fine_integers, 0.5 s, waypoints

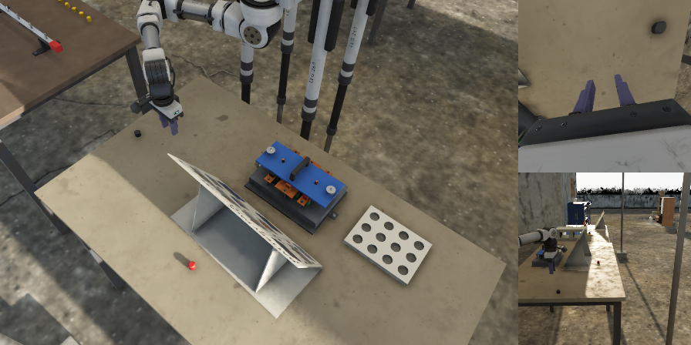R 598 -67 885, -1 1 -100, -5 -100 -1, 36. Base. Camera 1097 677 1839, -47 -35 -81, -64 77 3
59771,-6693,88463,-31344,753,93,3601,0,0,0

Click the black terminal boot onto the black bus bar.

64419,-18376,84835,-31393,62,131,3601,7,3,0
